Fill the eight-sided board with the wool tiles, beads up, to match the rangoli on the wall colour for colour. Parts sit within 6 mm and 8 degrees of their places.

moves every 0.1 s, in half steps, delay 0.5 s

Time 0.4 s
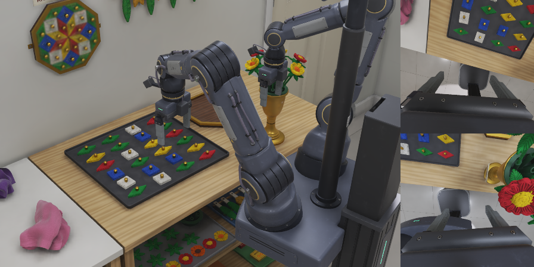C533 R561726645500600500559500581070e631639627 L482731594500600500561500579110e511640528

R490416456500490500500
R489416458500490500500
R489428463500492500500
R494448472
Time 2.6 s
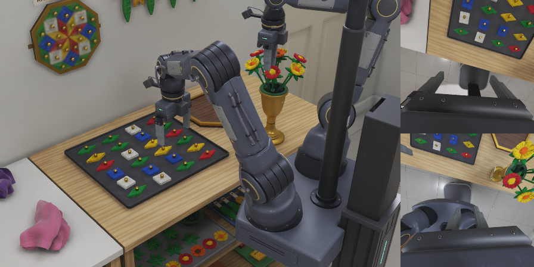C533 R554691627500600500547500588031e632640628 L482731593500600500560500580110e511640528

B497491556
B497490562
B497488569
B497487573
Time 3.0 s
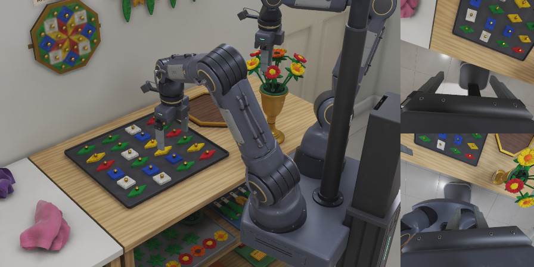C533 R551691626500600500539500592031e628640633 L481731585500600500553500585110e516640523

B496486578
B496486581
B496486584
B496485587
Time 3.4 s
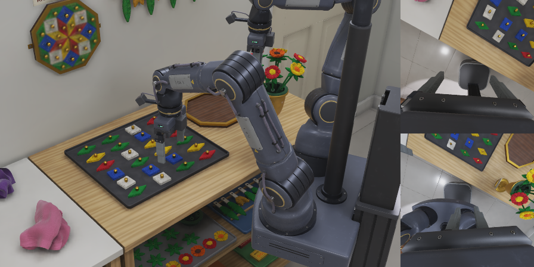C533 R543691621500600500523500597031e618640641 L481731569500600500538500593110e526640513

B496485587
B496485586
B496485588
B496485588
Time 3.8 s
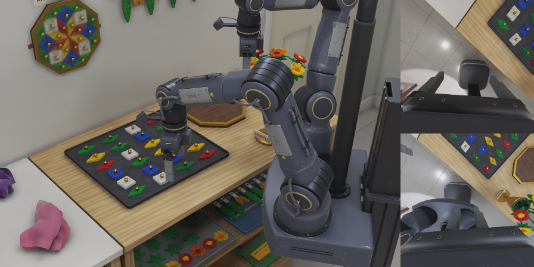C533 R534691613500600500500500600031e602640650 L486731548500600500515500599110e543640504

B497485584
B497486579
B496487577
B496488573
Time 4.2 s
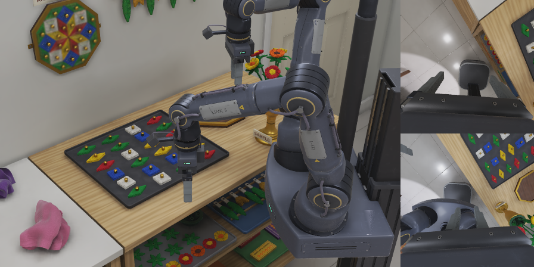C533 R527691602500600500475500597031e583640655 L497731527500600500490500600110e562640499

B497488567
B497489563
B497491555
B498492547
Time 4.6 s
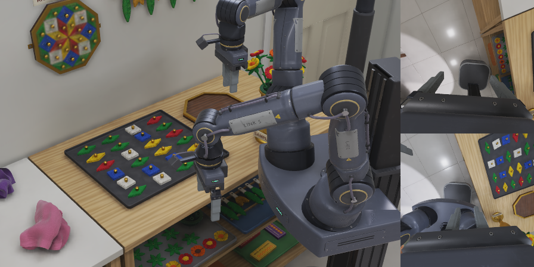C533 R522691589500600500451500587031e565640655 L512731509500600500465500594110e581640499

B498493541
B498494533
B499496525
B499497516
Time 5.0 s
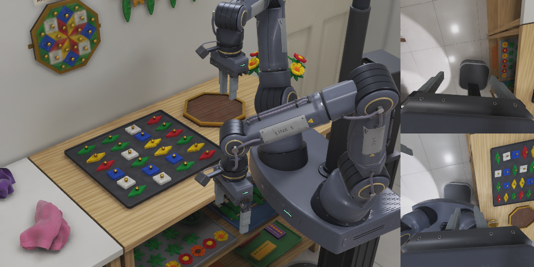C533 R521691581500600500438500578031e552640653 L524731501500600500451500587110e595640501

B500499507
hold
hold
hold
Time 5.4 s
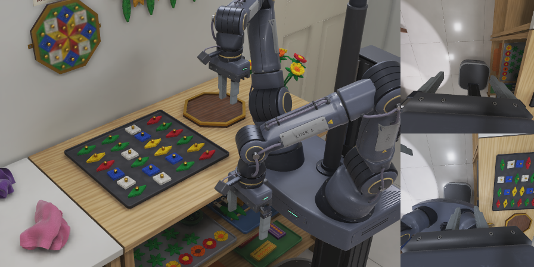C533 R521691576500600500430500572031e544640650 L532731496500600500442500582110e603640504

hold
R492516489
R478534476
R459556463500508500500
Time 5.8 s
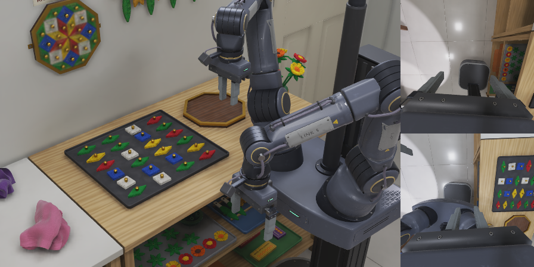C533 R521691575500600500429500571031e543640650 L533731496500600500441500581110e604640504

R445568457500518500500
R434576458500528500500
R427578467498534501500
R422580483498540501500
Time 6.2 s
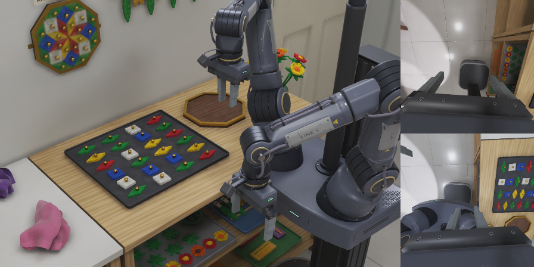C533 R518695572500600501430500571031e542639647 L533731496500600500441500581110e604640504

R421580497498540501500
R422578511499540503500
R421580522499540503500
R425580534499540503500
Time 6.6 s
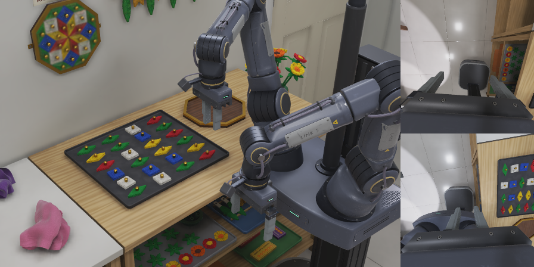C533 R504711564501600501446500584031e535638636 L533731496500600500441500581110e604640504

R428580544500540500500
R433578548500540500500
R436576551498540501500
R439578556499540503500
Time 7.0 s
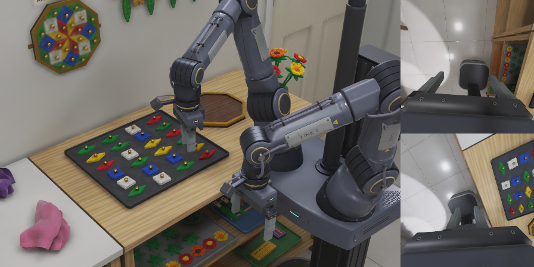C533 R487728567500600500472500596031e528638628 L533731496500600500441500581110e604640504

R443576558501538502500
R447578561501538502500
R446580564498540501500
R448578563498540501500
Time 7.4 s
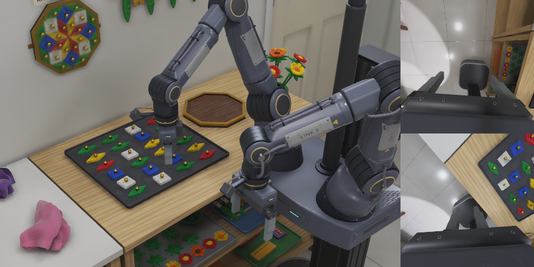C533 R473745577501600500500500600031e520641623 L533731496500600500441500581110e604640504

R449580564501540502500
R453578560501538502500
R455578559501538502500
R461572549500532500500
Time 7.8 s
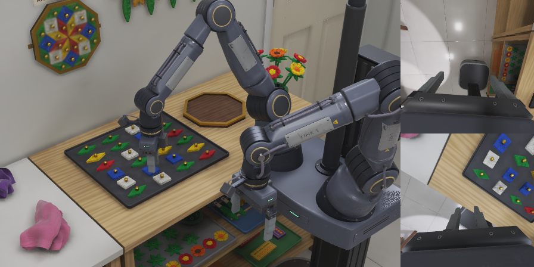C533 R462761590501600500528500596031e511646620 L533731496500600500441500581110e604640504

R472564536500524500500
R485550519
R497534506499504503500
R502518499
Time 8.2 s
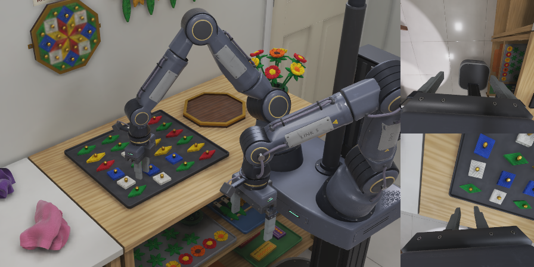C533 R453776601500600500550500587031e499655618 L533731496500600500441500581110e604640504

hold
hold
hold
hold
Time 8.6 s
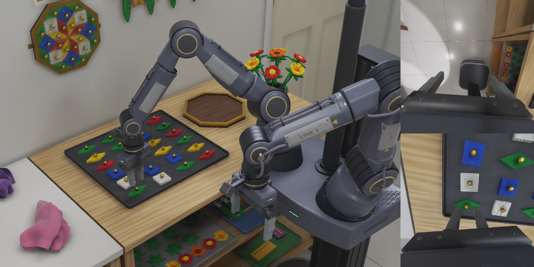C533 R449787606500600500559500580031e491663617 L533731496500600500441500581110e604640504

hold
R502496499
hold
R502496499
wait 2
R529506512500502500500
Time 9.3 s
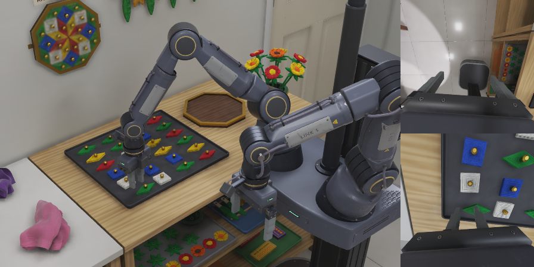C533 R449788606500600500559500580031e491663617 L533731496500600500441500581110e604640504

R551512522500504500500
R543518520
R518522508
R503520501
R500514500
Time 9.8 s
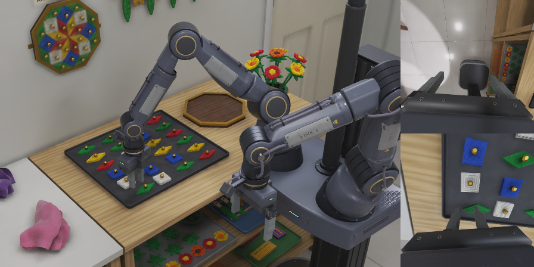C533 R449788605500600500559500580031e491663617 L533731496500600500441500581110e604640504

R503506501
hold
hold
hold
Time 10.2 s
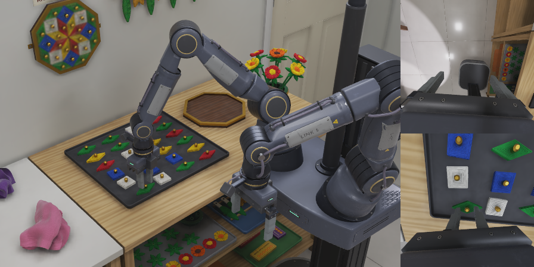C533 R456792608500600500561500579031e491664617 L533731496500600500441500581110e604640504

R502498499500500500477
hold
hold
hold
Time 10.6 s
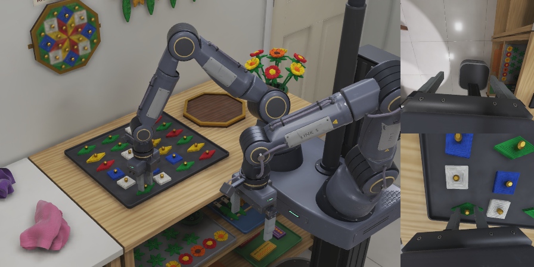C533 R456793608500600500561500579031e490664617 L533731496500600500441500581110e604640504

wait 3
R501498502500500500496
R501486502
R502464504
R506442519
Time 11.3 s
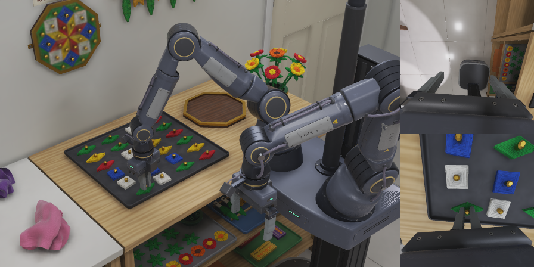C533 R456793608500600500561500579011e490664617 L533731496500600500441500581110e604640504

R512432548500498500500
R517442577500496500500
R521464598502494499500
R523482608502494499500
R525492614500492500500
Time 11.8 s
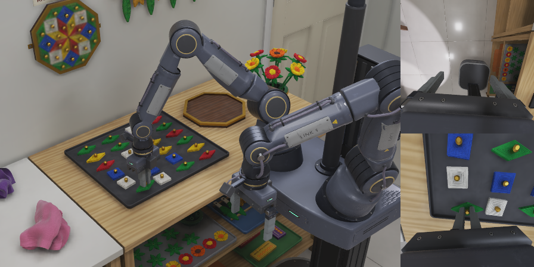C533 R456787610500600500561500579011e494660619 L533731496500600500441500581110e604640504

R524496612500492500500
R524498612500494500500
R524498612500494500500
R526498611503492501500
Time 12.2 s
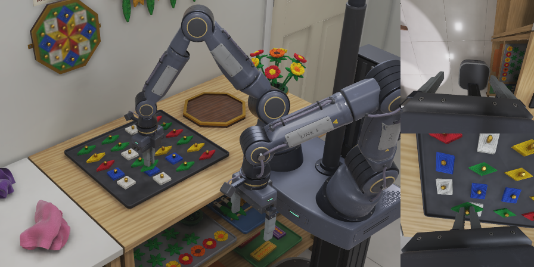C533 R461779631500600500557500582011e502654631 L533731496500600500441500581110e604640504

R526496611503492501500
R528498610500492500500
R529498612500494500500
R531498611500494500500
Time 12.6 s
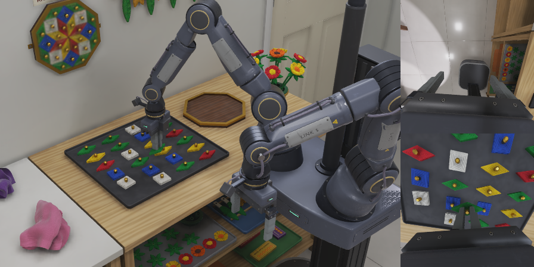C533 R465778652500600500554500584011e506654642 L533731496500600500441500581110e604640504

R530498609500492500500
R531498611500492500500
R531498611503492501500
R531498611503492501500
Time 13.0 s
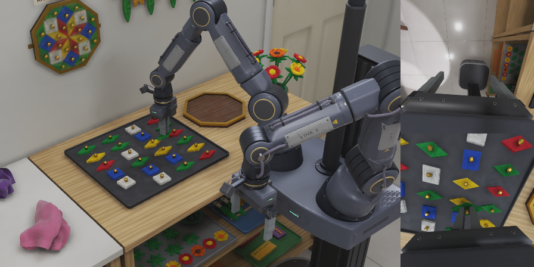C533 R471778675500600500549500587011e509655652 L533731496500600500441500581110e604640504

R532498610500492500500
R533498612500494500500e516534555
R534496609500494500500
R535496611501494502500
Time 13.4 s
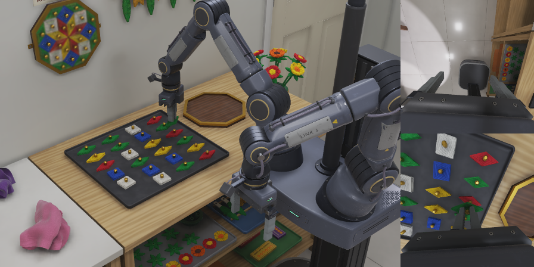C533 R478778700500600500544499590011e512659661 L533731496500600500441500581110e604640504

R533498607501492502500
R533500607503492501500
R532504601502494499500
R529508591500496500500
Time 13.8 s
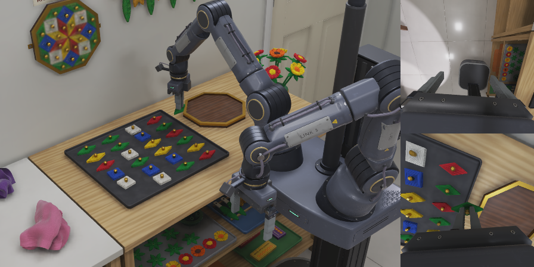C533 R484778723501600500539500592011e515666672 L533731496500600500441500581110e604640504

R523516567
R515524540
R506526515
R502520504
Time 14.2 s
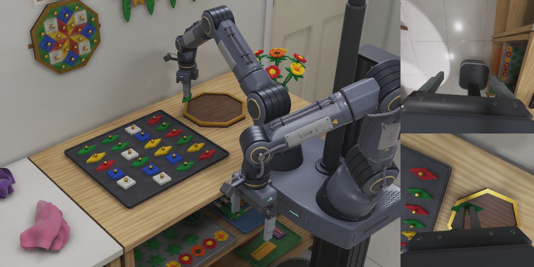C533 R490778742500600500535499594011e518677682 L533731496500600500441500581110e604640504

R500510500
hold
R502498499
hold
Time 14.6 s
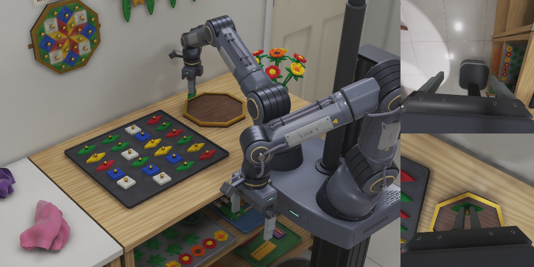C533 R494784752500600500534500594011e519687688 L533731496500600500441500581110e604640504

hold
R503514501500498500500
R503528501
R504530498
R502520499
R500512500
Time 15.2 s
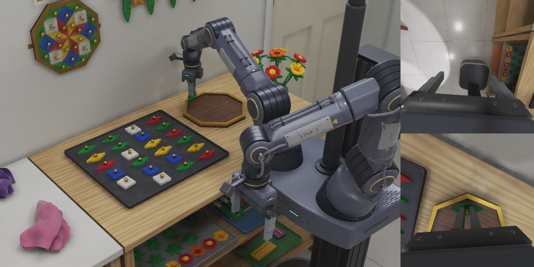C533 R493785752500600500534500594011e519688688 L533731496500600500441500581110e604640504

R498510501
R498508501
R500506500
hold
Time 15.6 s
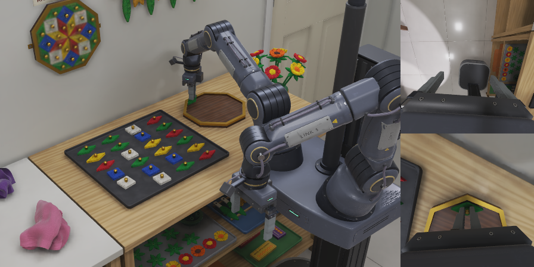C533 R494790752500600500533500594011e519691689 L533731496500600500441500581110e604640504

hold
R502498499
hold
R502498499500500500520
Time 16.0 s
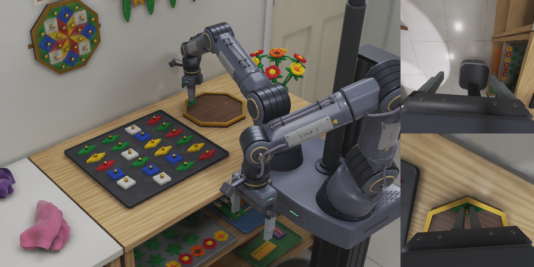C533 R493792753500600500533500594011e518693690 L533731496500600500441500581110e604640504

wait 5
R502494499
R500474496
R497452486
R484446454500504500500
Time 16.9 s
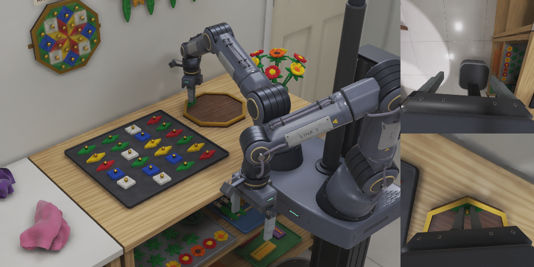C533 R493792752500600500533500594031e518693690 L533731496500600500441500581110e604640504

R469452421500510500500
R459468399498518501500
R460482392498522501500
R458494389500524500500
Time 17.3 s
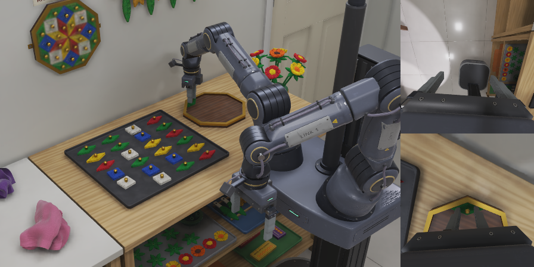C533 R493788751500600500533500594031e518689689 L533731496500600500441500581110e604640504

R458498389500524500500
R458498389500526500500
R458498389500526500500
R457498387498526501500
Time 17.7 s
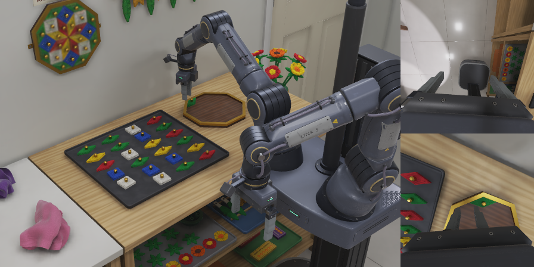C533 R485781733500600500544500590031e514675678 L533731496500600500441500581110e604640504

R458498389498526501500
R458498389500526500500
R456498390499524498500
R455498388500524500500
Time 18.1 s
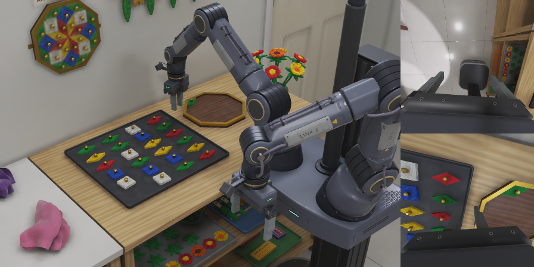C533 R477781713500600501557500582031e509666666 L533731496500600500441500581110e604640504

R458498389500526500500
R459498388500526500500
R458502389498526501500
R457510391498526501500
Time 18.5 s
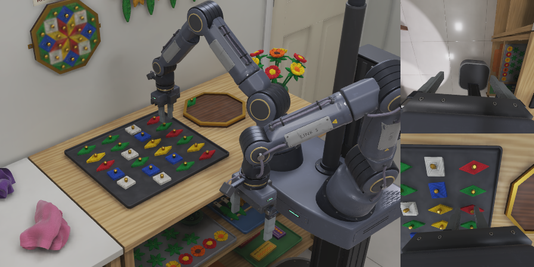C533 R466781687500600500573500569031e504662655 L533731496500600500441500581110e604640504

R461520398500524500500
R469536417500520500500
R480548443500514500500
R493548474500508500500e471534493
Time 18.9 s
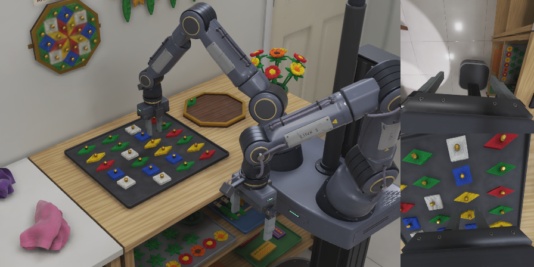C533 R457781667500600501583499556031e499660643 L533731496500600500441500581110e604640504

R498536492
R501518502
hold
R502498499
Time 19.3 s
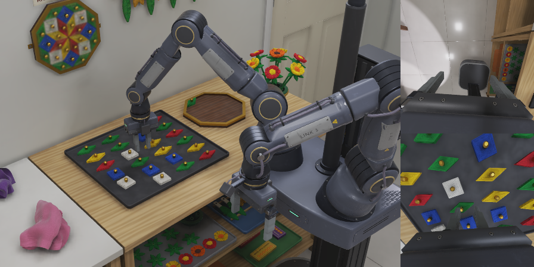C533 R449787648500600500590499543031e491665634 L533731496500600500441500581110e604640504

hold
R502498499498500501477
R500498500
R498498501
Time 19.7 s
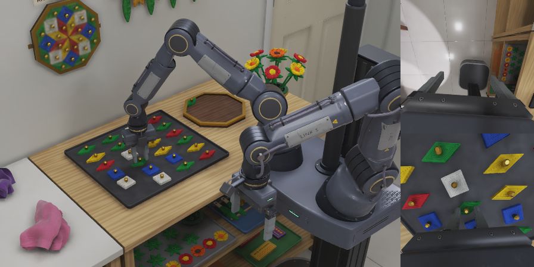C533 R448793646501600500591499541031e489669634 L533731496500600500441500581110e604640504

hold
hold
hold
R503498501501500502496
hold
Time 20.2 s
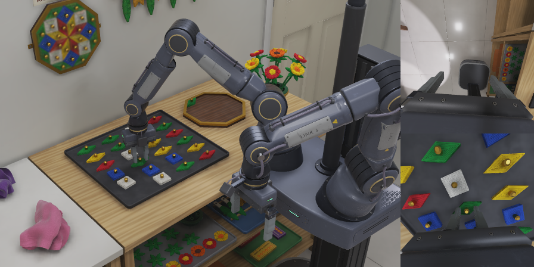C533 R448793646500600500591500541016e489669635 L533731496500600500441500581110e604640504

hold
hold
R503496501
R503478501
R506454506
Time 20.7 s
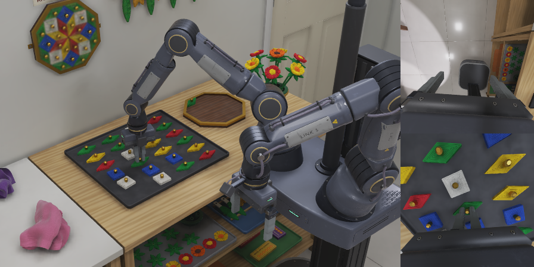C533 R448793646500600500591500541011e489669635 L533731496500600500441500581110e604640504

R515438528500492500500
R529436553500484500500
R542450577500472500500
R550468591500464500500
R552488595500462500500
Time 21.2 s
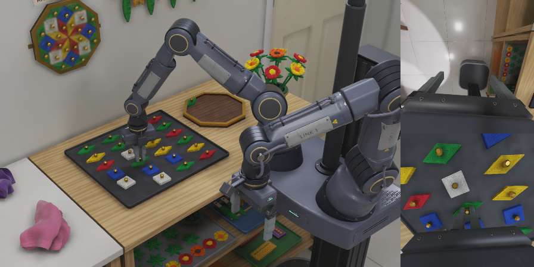C533 R448791647500600500591500541011e491666635 L533731496500600500441500581110e604640504

R551496598502462499500
R552498599502460499500
R552498599500460500500
R552498599500460500500
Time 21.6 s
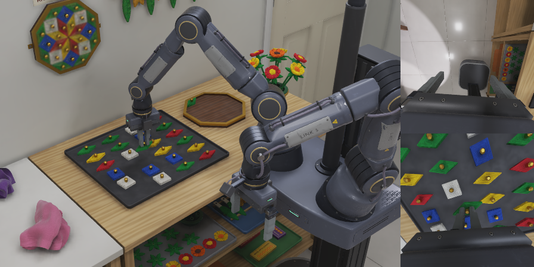C533 R456779661499600500582501557011e500658643 L533731496500600500441500581110e604640504

R551500598500460500500
R552498599500458500500
R553498597500460500500
R553498601501460502500
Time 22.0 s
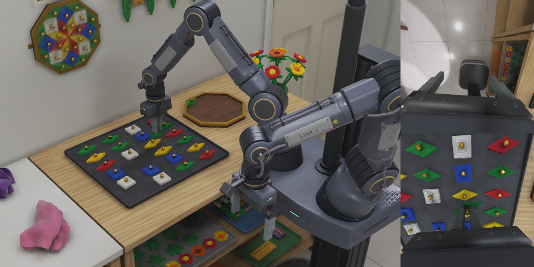C533 R465779679500600500566500575011e506659653 L533731496500600500441500581110e604640504

R551500598501460502500
R553500597500460500500
R551502593500462500500
R545508583501468502500
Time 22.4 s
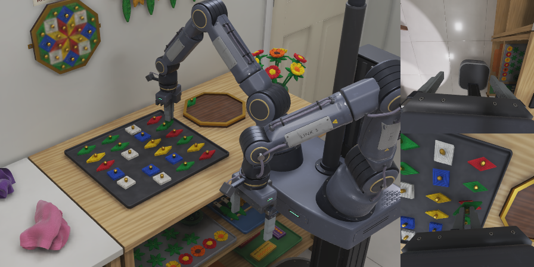C533 R477779702500600500539500592011e512661663 L533731496500600500441500581110e604640504

R538514570503476501500
R525520546
R512526523500496500500
R506524506
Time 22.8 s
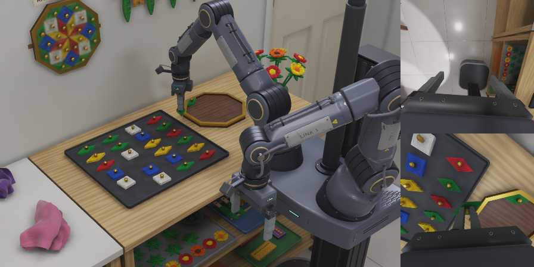C533 R487779722500600499512501599011e517667674 L533731496500600500441500581110e604640504

R503514501
R502506499
hold
hold
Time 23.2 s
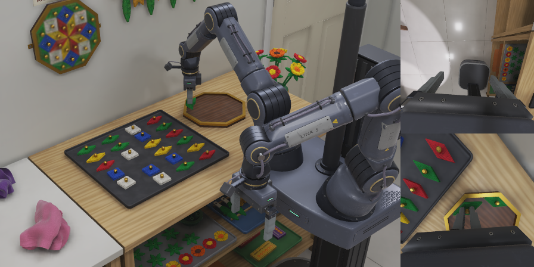C533 R492784732500600500502500600011e519673680 L533731496500600500441500581110e604640504

hold
R502508499
R502518499502500499500
R502524499
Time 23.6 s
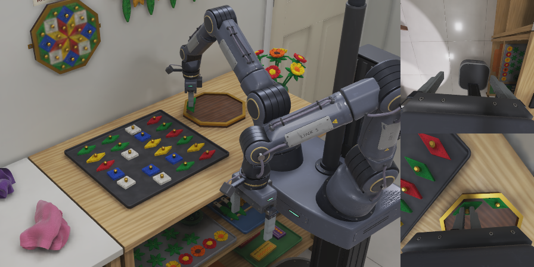C533 R493786732499600500501500600011e519674681 L533731496500600500441500581110e604640504

R501520497
R501514497
R499508498
R499506498
R500506500
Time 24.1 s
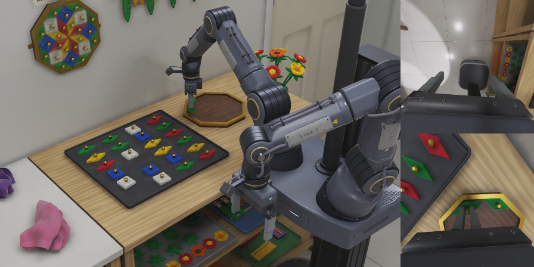C533 R492788732500600500501500600011e518676682 L533731496500600500441500581110e604640504

hold
hold
hold
R502500499500500500520
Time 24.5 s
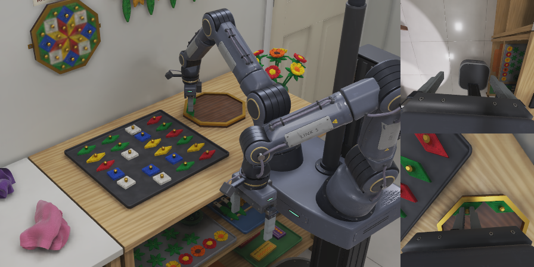C533 R492792732500600500501500600011e517678682 L533731496500600500441500581110e604640504

hold
hold
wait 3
R501484497
R497462495
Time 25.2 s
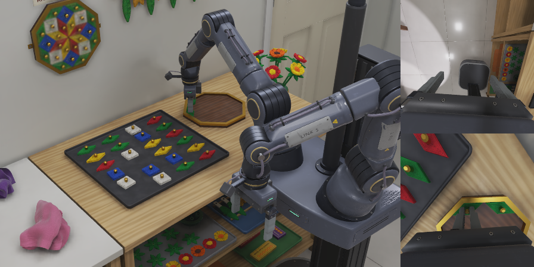C533 R492792732500600500501500600015e517678682 L533731496500600500441500581110e604640504

R481446478
R455446454500498500500
R431460433500496500500
R421476422500494500500
